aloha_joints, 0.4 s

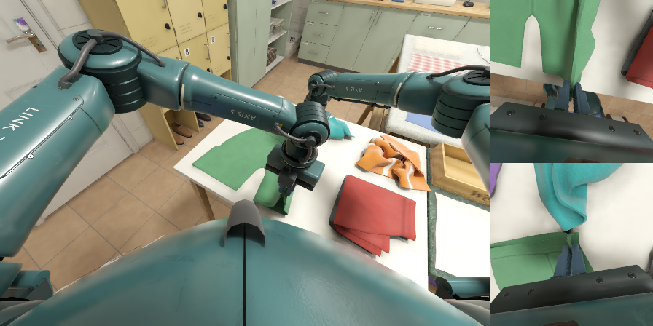R joints 90 25 -114 59 -77 69 -117, 590 -216 869, 0 1 -100, -53 -85 0, 6. L joints 96 -5 -104 94 -84 75 -115, 338 -106 928, -1 0 -100, -54 -84 0, 9. Torso joints 411. Base. Head 0 52. Camera 105 0 1332, 62 0 -78, 0 -100 0
[1.679, -0.081, -1.824, 1.643, -1.474, 1.301, -2.010, 0.08, 1.572, 0.445, -1.992, 1.026, -1.336, 1.212, -2.042, 0.05, 0.411, 0.000, 0.000, 0.000, -0.001, 0.901]

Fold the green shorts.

[1.721, 0.039, -1.795, 1.698, -1.438, 1.338, -2.081, 0.04, 1.580, 0.423, -1.983, 1.002, -1.328, 1.232, -2.046, 0.04, 0.411, 0.000, 0.000, 0.000, -0.001, 0.901]
